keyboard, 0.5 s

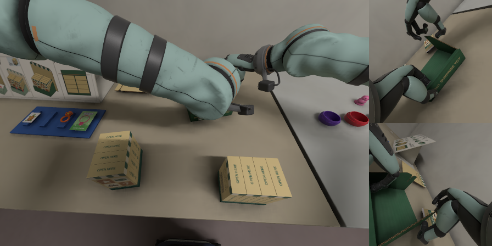R 117 258 365, -24 94 24, -65 -34 68, 30, tips 13 10 91, 13 68 91, 6 37 63. L 40 307 263, 0 100 1, 7 1 -100, 0, tips 12 -33 103, 14 -46 104, 4 -45 103. Base. Head 3 29. Camera 327, -2 79 61, 100 2 0

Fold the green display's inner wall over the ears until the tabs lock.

R> d5 r8 w1 L> d1 r9 thumb -5 26 13 index -4 -17 7 middle 0 -9 4
